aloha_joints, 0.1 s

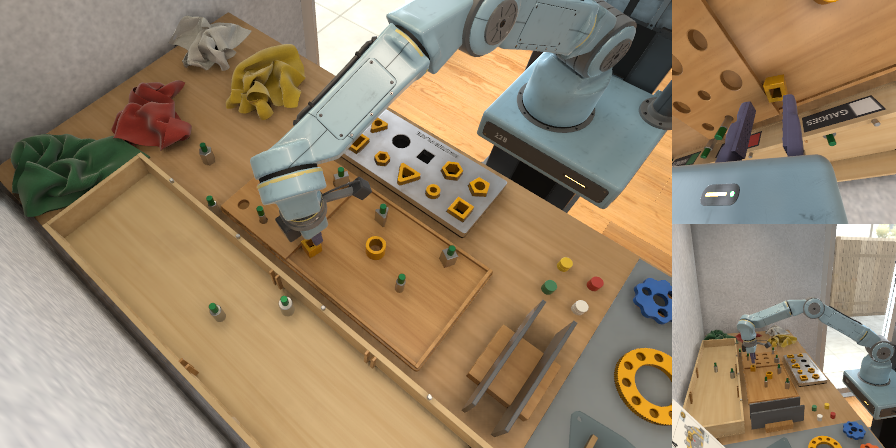R joints 16 55 10 57 -34 90 -21, 693 -125 75, -12 3 -99, 21 98 1, 34. Torso joints 455. Base. Camera 918 157 737, -35 -36 -87, -68 73 -3
[0.275, 0.958, 0.176, 1.000, -0.596, 1.567, -0.370, 0.47, 0.455, 0.000, 0.000, 0.000]

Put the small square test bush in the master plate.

[0.262, 1.001, 0.168, 0.948, -0.604, 1.588, -0.374, 0.47, 0.455, 0.000, 0.000, 0.000]
